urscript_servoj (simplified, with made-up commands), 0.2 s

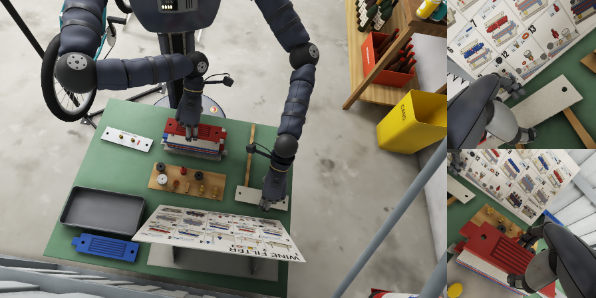R joints 84 11 -108 115 48 -99 129, 433 -6 947, 0 -1 -100, 93 -37 1, 50, tips 15 13 125, 24 78 125, 6 79 125, -10 43 56, -22 42 51. L joints 55 31 -68 63 57 -42 9, 676 195 837, 0 0 -100, -92 39 0, 62, tips 15 -8 125, 24 -85 125, 6 -86 125, -10 -40 66, -21 -39 60. Torso joints 763. Camera 892 -66 1751, -41 16 -90, 21 97 8
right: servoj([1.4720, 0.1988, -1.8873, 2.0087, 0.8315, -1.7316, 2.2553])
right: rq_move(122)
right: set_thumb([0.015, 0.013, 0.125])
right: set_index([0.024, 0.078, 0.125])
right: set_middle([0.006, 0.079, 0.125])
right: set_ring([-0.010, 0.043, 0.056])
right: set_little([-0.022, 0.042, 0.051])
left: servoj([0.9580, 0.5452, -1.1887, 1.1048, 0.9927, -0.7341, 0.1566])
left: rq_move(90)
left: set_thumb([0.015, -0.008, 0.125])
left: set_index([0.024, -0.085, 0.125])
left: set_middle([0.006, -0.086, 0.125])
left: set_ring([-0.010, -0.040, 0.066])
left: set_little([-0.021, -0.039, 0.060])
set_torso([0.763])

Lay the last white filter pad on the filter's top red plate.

right: servoj([1.4677, 0.2002, -1.8936, 2.0066, 0.8219, -1.7227, 2.2492])
right: rq_move(161)
right: set_thumb([0.017, 0.045, 0.117])
right: set_index([0.023, 0.063, 0.122])
right: set_middle([0.005, 0.063, 0.121])
right: set_ring([-0.011, 0.042, 0.056])
right: set_little([-0.021, 0.041, 0.052])
left: servoj([0.9501, 0.5349, -1.1889, 1.0832, 0.9946, -0.7194, 0.1451])
left: set_middle([0.006, -0.085, 0.125])
left: set_ring([-0.010, -0.041, 0.066])
